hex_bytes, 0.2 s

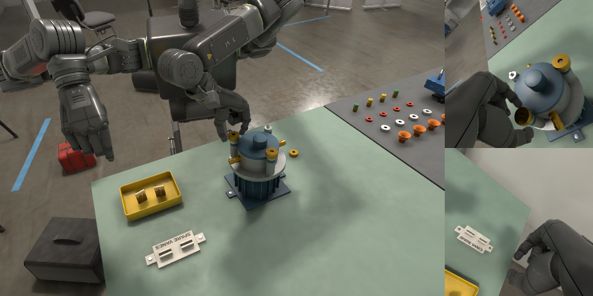R -248 368 435, 1 100 0, 42 0 -91, 7, tips 15 31 124, 15 63 125, 6 44 74, -10 40 66, -22 39 60. L 6 437 566, 0 100 0, -89 0 -46, 20, tips 15 -22 125, 15 -71 126, 6 -43 74, -10 -40 66, -22 -39 59. Base. Camera 1417, -3 65 76, 100 5 0

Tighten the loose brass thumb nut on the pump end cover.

8017FB7FE800800800EC88008008008008008008008008008008008008008008007FD7FF7F9800800800D007F37DE80080181E800800800800800800800800800800800800800
